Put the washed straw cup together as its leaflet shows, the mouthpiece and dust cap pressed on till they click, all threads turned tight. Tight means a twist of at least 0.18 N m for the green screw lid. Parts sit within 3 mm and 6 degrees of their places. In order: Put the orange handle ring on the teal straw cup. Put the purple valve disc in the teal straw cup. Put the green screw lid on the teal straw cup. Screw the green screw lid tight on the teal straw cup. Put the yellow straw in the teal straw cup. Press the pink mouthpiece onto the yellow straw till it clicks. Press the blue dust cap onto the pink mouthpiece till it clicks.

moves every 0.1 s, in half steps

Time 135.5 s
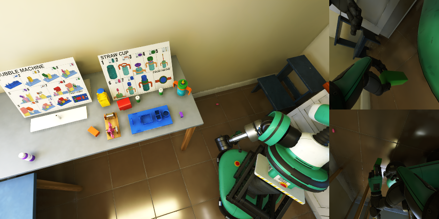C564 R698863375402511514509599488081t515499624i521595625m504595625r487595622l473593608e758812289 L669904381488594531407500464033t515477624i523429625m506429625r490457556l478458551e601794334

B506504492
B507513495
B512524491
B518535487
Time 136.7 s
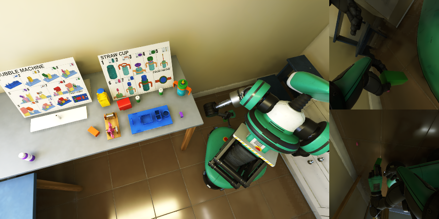C564 R688863425405511528508599487081t515499624i521595625m504595625r487595622l473593608e736812329 L660904436493594533402500478033t515477624i523429625m506429625r490457556l478458551e588794396

B527551480
B523543483
B517534487
B512524491
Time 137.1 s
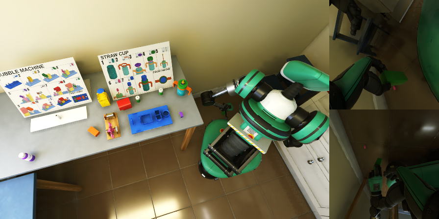C564 R686863441406511532507599487081t515499624i521595625m504595625r487595622l473593608e729812344 L658904453494594533401500483033t515477624i523429625m506429625r490457556l478458551e584794418

B506513495
B505506499
B510509501
B521517503
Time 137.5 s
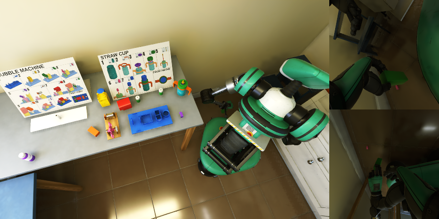C564 R686862446406511533507599488081t515499624i521595625m504595625r487595622l473593608e729812349 L658903458494594534401500483033t515477624i523429625m506429625r490457556l478458551e584794424

B529524504
B534528505
B534529505
B532527505
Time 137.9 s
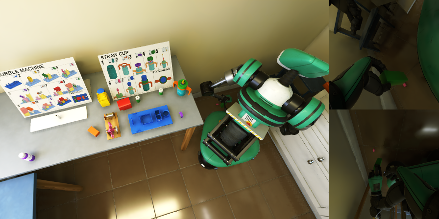C564 R687863464406511531507599487081t515499624i521595625m504595625r487595622l473593608e730812367 L659904476494594533402500482033t515477624i523429625m506429625r490457556l478458551e585794440

B525521504
B516514503
hold
hold
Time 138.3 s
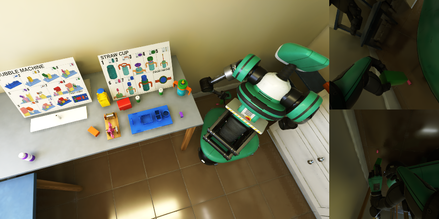C564 R687863472405511531507599487081t515499624i521595625m504595625r487595622l473593608e731812377 L659904483494594533402500481033t515477624i523429625m506429625r490457556l478458551e585794449

hold
R500500500
hold
hold
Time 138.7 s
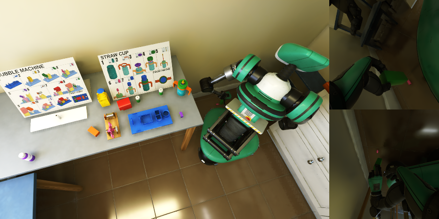C564 R687863472405511531507599487081t515499624i521595625m504595625r487595622l473593608e731812377 L659904483493594533402500481033t515477624i523429625m506429625r490457556l478458551e585794449

hold
Le501502492
Le505504472
Le509506459
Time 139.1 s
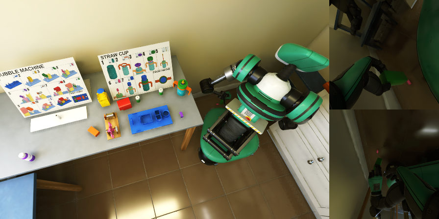C564 R687863472405511531507599487081t515499624i521595625m504595625r487595622l473593608e731812377 L659904483493594533402500481033t515477624i523429625m506429625r490457556l478458551e585794447

Le511506457
Le510506463
Le510504469
L502498500
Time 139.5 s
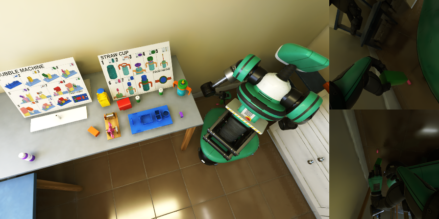C564 R687863472405511531507599487081t515499624i521595625m504595625r487595622l473593608e731813377 L658904483493594533402500481033t515477624i523429625m506429625r490457556l478458551e587795439

L502498500e511502477
Le511504475
hold
R500506504 L498514502
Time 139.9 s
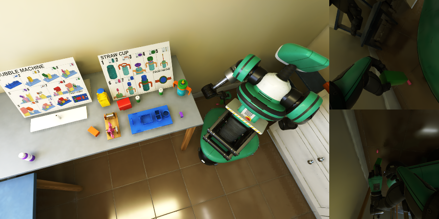C564 R687863472405511531507599487081t515499624i521595625m504595625r487595622l473593608e731812377 L659904483493594533402500481033t515477624i523429625m506429625r490457556l478458551e589796435

R499518510 L500536504
R496528516 L500556504500502500500
R496532518 L500566504500504500500
R496530520 L499568506500504500500
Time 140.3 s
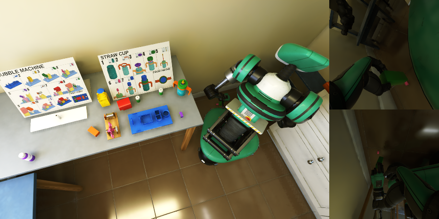C564 R686869475405511530507599487081t515499624i521595625m504595625r487595622l473593608e730812381 L658915484494594533401500483033t515477624i523429625m506429625r490457556l478458551e595801437

R496532518 L499568506500504500500
R496530518 L499566506
R498528518 L500560504500502500500
R498522514 L500548504500502500500e545522529
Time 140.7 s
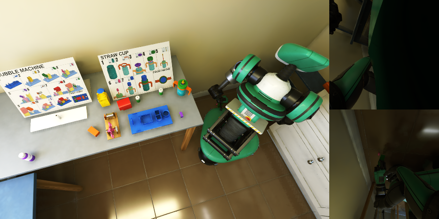C564 R686875479405511530507599487081t515499624i521595625m504595625r487595622l473593608e728812387 L658929485495594534401500484033t515477624i523429625m506429625r490457556l478458551e606808442

L500534500e533516526
L498526502e528512517
L500522498
L500516500
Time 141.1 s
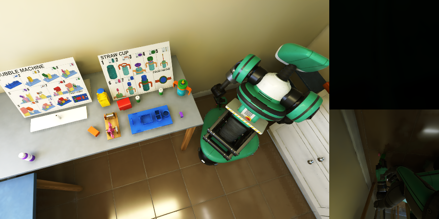C564 R685875479405511531507599487081t515499624i521595625m504595625r487595622l473593608e727811388 L658934486495594534401500485033t515477624i523429625m506429625r490457556l478458551e612811446

L502508498
L500502500
hold
hold
R499500506 L499498508
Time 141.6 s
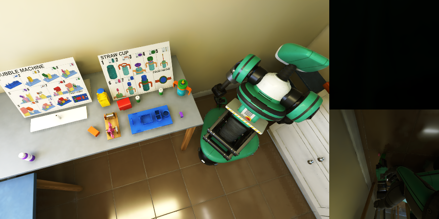C564 R685875479405511531507599487081t515499624i521595625m504595625r487595622l473593608e727811388 L658935486495594533401500485033t515477624i523429625m506429625r490457556l478458551e614811447

R498502514 L498498518
R496502520 L497500524
R496504518 L495500524
R496502516 L495500524
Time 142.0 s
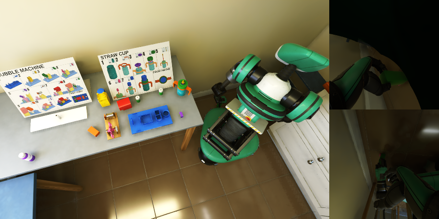C564 R685876482405511531507599487081t515499624i521595625m504595625r487595622l473593608e726810392 L657935490495594533401500485033t515477624i523429625m506429625r490457556l478458551e614811450

R498502518e506490523 L497498524
R498502518e509490523 L498500522
R498502518e507490525 L498500522500498500500
R496504516e504490523 L495500524
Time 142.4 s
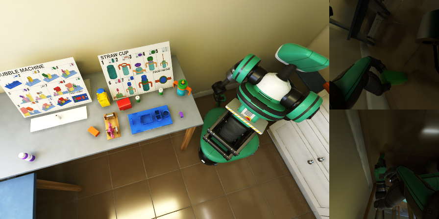C564 R684877486405511530507599487081t515499624i521595625m504595625r487595622l473593608e727809397 L657935494494594533401500484033t515477624i523429625m506429625r490457556l478458551e615811453

R498502518e503488525 L497498524500498500500
R496502516e503488525 L497498524500498500500
R496502518e501488524 L498500522500496500500
R496504516e499488526 L496500522
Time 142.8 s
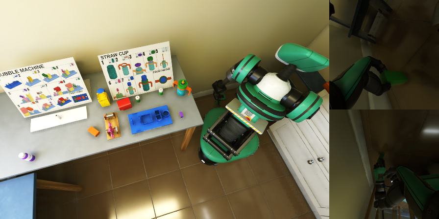C564 R684877489405511531507599487081t515499624i521595625m504595625r487595622l473593608e728806402 L656935499494594533402500482033t515477624i523429625m506429625r490457556l478458551e616811456

R498502516e499488524 L497500524500496500500
R499500510 L497498524
L498498522500498500500
hold
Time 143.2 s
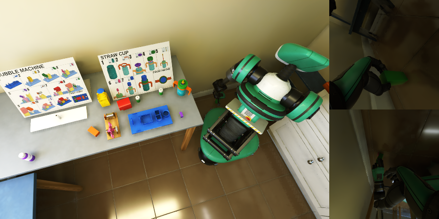C564 R683878491405511531507599487081t515499624i521595625m504595625r487595622l473593608e728804405 L655935503493594533402500481033t515477624i523429625m506429625r490457556l478458551e617811459

L501498506
hold
hold
B503504500
B510514500
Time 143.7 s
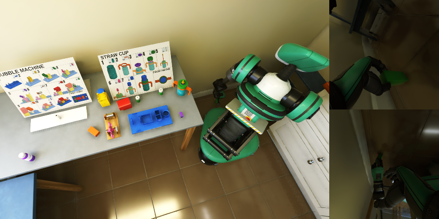C564 R683878492405511531507599487081t515499624i521595625m504595625r487595622l473593608e727805406 L655935505493594533402500480033t515477624i523429625m506429625r490457556l478458551e617811460

B518526500
B523533500
B521530500
B513519499
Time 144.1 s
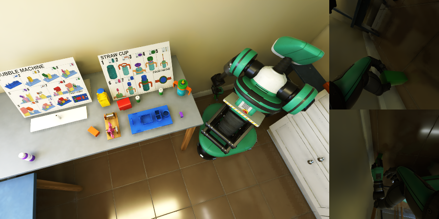C564 R681878504405511531507599487081t515499624i521595625m504595625r487595622l473593608e725805419 L653935517493594533402500480033t515477624i523429625m506429625r490457556l478458551e615811474

hold
hold
hold
hold
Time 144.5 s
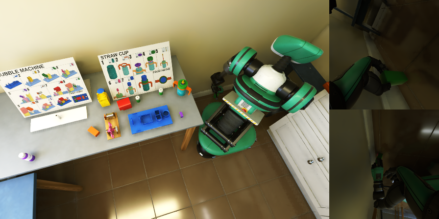C564 R681878507405511531507599487081t515499624i521595625m504595625r487595622l473593608e725804421 L653935520493594533402500481033t515477624i523429625m506429625r490457556l478458551e615811476

hold
hold
hold
hold
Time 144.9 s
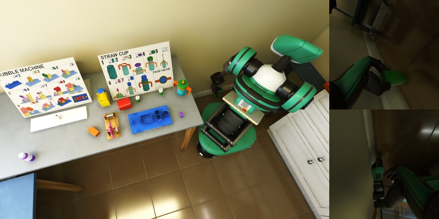C564 R681878507405511531507599487081t515499624i521595625m504595625r487595622l473593608e725805421 L653935520493594533402500481033t515477624i523429625m506429625r490457556l478458551e615811476

L502502500500494500500
L504502500500490500500
L504504500502486500500
L502504500502488500500
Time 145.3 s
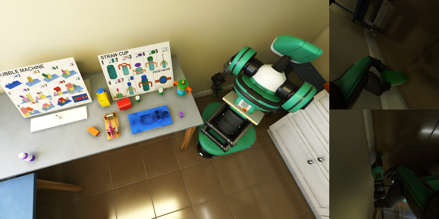C564 R681878507406511531507599487081t515499624i521595625m504595625r487595622l473593608e725805421 L653936521491594533404500473033t515477624i523429625m506429625r490457556l478458551e617812474

L502504498500492500500
L502502500500496500500
L500502500
L500502500
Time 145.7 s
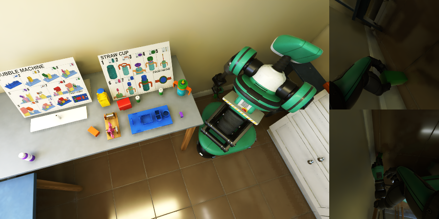C564 R681878507406511531507599487081t515499624i521595625m504595625r487595622l473593608e725805421 L653936520490594533404500471033t515477624i523429625m506429625r490457556l478458551e619813473

L500504500
hold
L500502500
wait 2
Lt502471490i498517495m500515494
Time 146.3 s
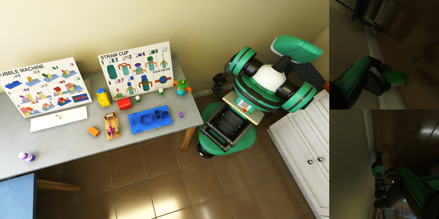C564 R681878507406511531507599487081t515499624i521595625m504595625r487595622l473593608e725805421 L654937521490594533404500471033t515477624i523429625m506429625r490457556l478458551e620813474

hold
L498500500
L496498502t503467489i498517495m499515494
L496498504498502500500t503466488i498518495m499516494
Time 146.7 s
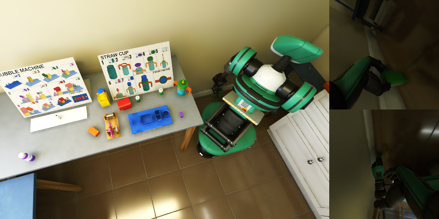C564 R681878507405511531507599487081t515499624i521595625m504595625r487595622l473593608e725805421 L653937521490594533404500471033t515478624i523430625m507430625r490457556l478458551e620813474

L495498509t503465488
L496498514
L494498515
L496498514t503466488i499517495
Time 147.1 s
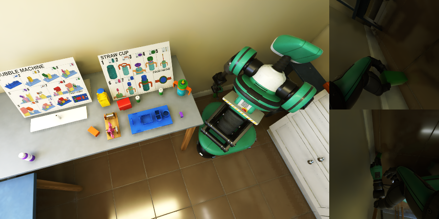C564 R681878507405511531507599487081t515499624i521595625m504595625r487595622l473593608e725805421 L652936523490594532404500472033t515477624i522430625m507430625r490457556l478458551e619812476

L497500512t503467489
L499500508
L499498506
L499498506t503468490m500515495
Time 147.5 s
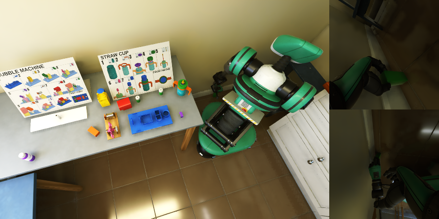C564 R681878507406511531507599487081t515499624i521595625m504595625r487595622l473593608e725805421 L652936525490594532404500472033t515478624i523430625m507430625r490457556l478458551e620812478

L499500506
L499500506
Lt503469490i498516496m499514495
hold
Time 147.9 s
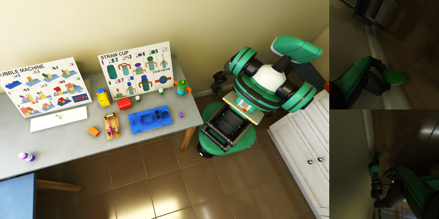C564 R681878507406511531507599487081t515499624i521595625m504595625r487595622l473593608e725805421 L652936526491594532404500472033t515478624i523430625m508429625r490457556l478458551e621812479

Lt504470491i498515496
Lt504471491
hold
Lm499513495
hold
L500500502
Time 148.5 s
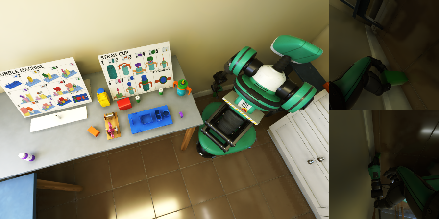C564 R681878507405511531507599487081t515499624i521595625m504595625r487595622l473593608e725805421 L652936526490594532404500472033t515478624i523430625m508429625r490457556l478458551e621812479

hold
L498500504
L498500504
L497500506t504470490m499514495
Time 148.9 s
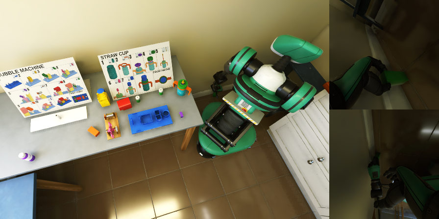C564 R681878507406511531507599487081t515499624i521595625m504595625r487595622l473593608e725805421 L652936526491594532404500472033t515478624i523430625m508429625r490457556l478458551e621812479

hold
hold
Lt504469490i498516496m498515495
hold
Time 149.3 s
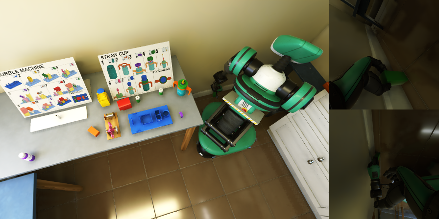C564 R681878507405511531507599487081t515499624i521595625m504595625r487595622l473593608e725805421 L651936527490594532404500472033t516478624i523430625m507430625r490457556l478458551e622812480

hold
L500500502
L500500504502498500500
L500500504
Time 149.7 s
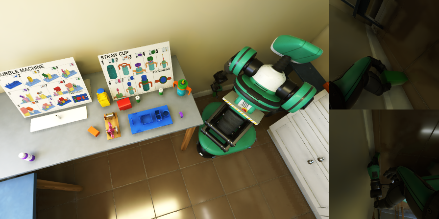C564 R681878507405511531507599487081t515499624i521595625m504595625r487595622l473593608e725805421 L651936527490594533404500471033t516477624i523429625m506430625r490457556l478458551e622812480

L500500504502498500500
L499500506502500500500
L500500504504500500500t502469490
L502498498508500501500
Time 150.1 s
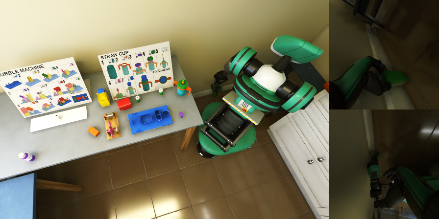C564 R681878507406511531507599487081t515499624i521595625m504595625r487595622l473593608e725805421 L651936528489593534404500471033t516478624i523429625m506430625r490457556l478458551e623812480

L503496490512500501500
L504496486514500504500
L504494486514500504500
L505484489514500504500t502470490m500514494
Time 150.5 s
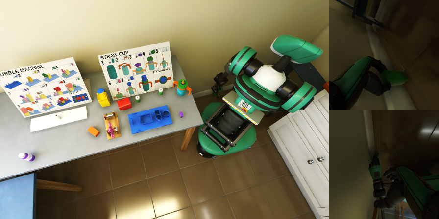C564 R681878507405511531507599487081t515499624i521595625m504595625r487595622l473593608e725805421 L652936526487590542404500471033t516478624i523429625m506430625r490457556l478458551e622813474

L503474488514500504500
L503468488512500501500
L501468490512500501500
L501480494
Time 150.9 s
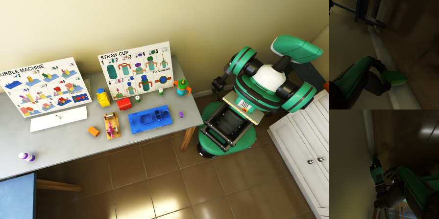C564 R681878507405511531507599487081t515499624i521595625m504595625r487595622l473593608e725805421 L652930524486586549404501471033t516478624i523429625m507430625r490457556l478458551e616812464

L500492496
L502498500502500500500t501469490
hold
hold
